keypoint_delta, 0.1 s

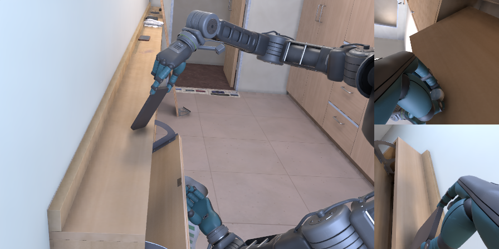R -44 315 959, -34 94 -1, -45 -17 -87, 43, tips 15 8 125, 14 87 126, 6 45 63, -10 42 56. L 24 579 843, -75 -66 -5, 6 1 -100, 3, tips 14 -36 123, 20 -59 125, 5 -47 122, -11 -48 119. Base. Camera 1398, 3 40 92, 100 -9 0

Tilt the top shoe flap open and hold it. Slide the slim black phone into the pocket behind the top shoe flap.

R515484535502504452502495490t502538493i504463493m500500500r500499500 L501501503497502504497502495t511469484i500522490m499502499r499491505 B500500500
